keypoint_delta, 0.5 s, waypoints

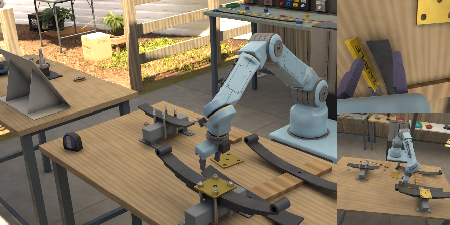R 101 749 1446, -5 95 30, 79 -14 60, 52. Camera 824, -3 37 93, 100 7 0

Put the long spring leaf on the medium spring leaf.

R495538512500500498500500499
